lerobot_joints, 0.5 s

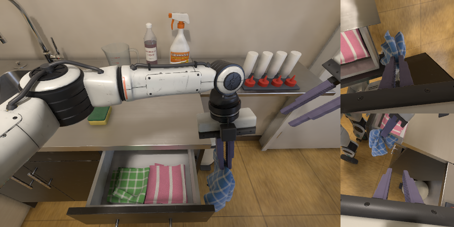R joints 71 75 -56 98 113 -90 101, 439 -325 1062, 7 50 -86, 97 18 18, 28. L joints 86 -8 -92 72 104 -80 -105, 362 -157 946, -26 -18 -95, -1 -98 19, 9. Torso joints 400. Base. Head 0 46. Camera 151 0 1370, 70 0 -72, 0 -100 0
{"right_j1.pos": 70.9, "right_j2.pos": 75.1, "right_j3.pos": -56.1, "right_j4.pos": 97.5, "right_j5.pos": 113.4, "right_j6.pos": -90.3, "right_j7.pos": 101.2, "right_grip.pos": 22, "left_j1.pos": 86.5, "left_j2.pos": -7.6, "left_j3.pos": -91.9, "left_j4.pos": 71.5, "left_j5.pos": 104.4, "left_j6.pos": -80.3, "left_j7.pos": -104.8, "left_grip.pos": 7, "t1.pos": 400.0, "forward.pos": 0.0, "left.pos": 0.0, "turn_left.pos": 0.0, "pan.pos": 0.0, "tilt.pos": 45.9}

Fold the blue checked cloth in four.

{"right_j1.pos": 70.9, "right_j2.pos": 75.2, "right_j3.pos": -56.1, "right_j4.pos": 97.5, "right_j5.pos": 113.5, "right_j6.pos": -90.3, "right_j7.pos": 101.2, "right_grip.pos": 22, "left_j1.pos": 87.5, "left_j2.pos": -7.6, "left_j3.pos": -91.7, "left_j4.pos": 72.6, "left_j5.pos": 104.1, "left_j6.pos": -80.7, "left_j7.pos": -103.6, "left_grip.pos": 5, "t1.pos": 400.1, "forward.pos": 0.2, "left.pos": 0.0, "turn_left.pos": 0.0, "pan.pos": 0.0, "tilt.pos": 45.8}
